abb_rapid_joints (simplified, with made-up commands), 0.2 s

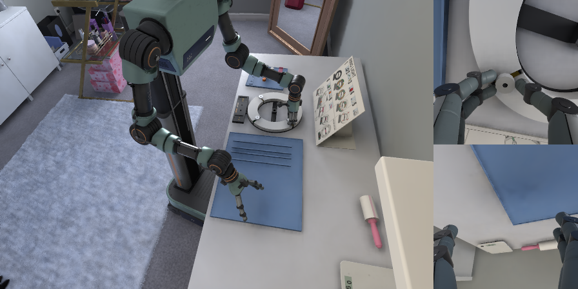R joints -13 10 101 9 -54 -88, 470 -290 137, 55 0 -83, 0 100 0, 126, tips 0 -75 146, 12 74 147, -12 74 147. L joints 8 7 69 8 -78 -64, 449 292 47, 0 -1 -100, -48 88 -1, 24, tips 0 21 145, 12 -20 147, -12 -20 146. Torso joints 880. Base. Camera 653 -770 1121, -35 53 -77, 88 46 -8
T_ROB_R: MoveAbsJ [-13.5,10.5,101.2,8.7,-54.0,-87.6], v10, fine, tool0;
T_ROB_R: g_MoveTo 126.1;
T_ROB_R: Set_thumb [0.0,-74.9,145.6];
T_ROB_R: Set_index [11.5,73.7,146.7];
T_ROB_R: Set_middle [-11.5,73.7,146.7];
T_ROB_L: MoveAbsJ [8.5,7.0,69.0,7.5,-77.7,-64.0], v10, fine, tool0;
T_ROB_L: g_MoveTo 24.4;
T_ROB_L: Set_thumb [0.0,21.4,145.5];
T_ROB_L: Set_index [11.5,-20.4,146.7];
T_ROB_L: Set_middle [-11.5,-19.9,146.4];
Set_torso [880.0];
Set_base [0.0,0.0,0.0];

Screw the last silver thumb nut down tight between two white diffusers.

T_ROB_R: Set_index [11.5,73.6,146.8];
T_ROB_R: Set_middle [-11.5,73.6,146.8];
T_ROB_L: MoveAbsJ [8.5,6.6,69.0,6.6,-77.9,-35.8], v20, fine, tool0;
T_ROB_L: g_MoveTo 24.6;
T_ROB_L: Set_thumb [0.0,21.1,145.4];
T_ROB_L: Set_index [11.5,-20.8,146.7];
T_ROB_L: Set_middle [-11.5,-20.2,146.1];
Set_base [-0.1,0.1,0.0];
